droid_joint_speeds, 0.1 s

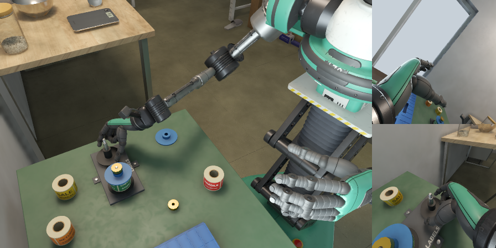R joints 29 29 -22 85 -8 -72 114, 630 -348 44, 59 12 -80, 18 -98 -2, 49, tips 15 3 125, 15 91 126, 7 44 73, -10 40 64, -22 39 58. L joints 8 22 5 132 58 -34 53, 497 140 377, 41 -91 -2, -86 -38 -34, 96, tips 15 12 123, 21 -106 124, 4 -106 125, -13 -107 122, -28 -104 102. Torso joints 278. Camera 796 263 749, -43 -56 -71, -79 61 0

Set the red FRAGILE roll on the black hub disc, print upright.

[0.00, 0.00, 0.00, 0.00, 0.00, 0.00, 0.00, 0.46, 0.000, 0.000, 0.000, 0.000, 0.000, 0.000, 0.000, -0.001, 0.012, 0.001, 0.002, 0.009, 0.000, 0.000, 0.000, 0.00, 0.00, 0.00, 0.00, 0.00, 0.00, 0.00, 0.00, 0.000, 0.000, 0.000, 0.000, 0.000, 0.000, 0.000, 0.000, 0.000, 0.000, 0.000, 0.000, 0.000, 0.000, 0.000, 0.000]
